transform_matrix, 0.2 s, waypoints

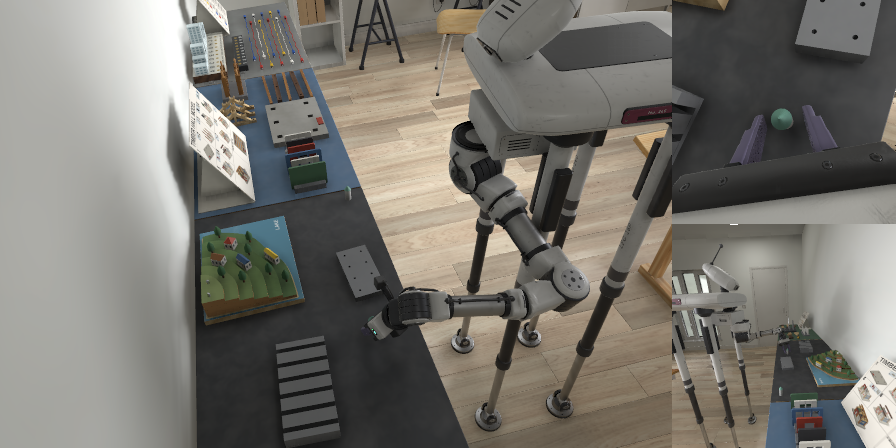R 552 260 25, 35 -46 -82, -79 -61 0, 46. Base. Camera 637 1021 1084, -2 -74 -68, -99 10 -8
matrix: 0.498 -0.794 0.349 0.552 -0.648 -0.608 -0.459 0.260 0.577 0.003 -0.817 0.025; gripper: 0.046
base: 0.000 0.000 0.000

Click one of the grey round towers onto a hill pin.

matrix: 0.500 -0.792 0.351 0.552 -0.648 -0.611 -0.455 0.260 0.574 0.000 -0.819 0.024; gripper: 0.000
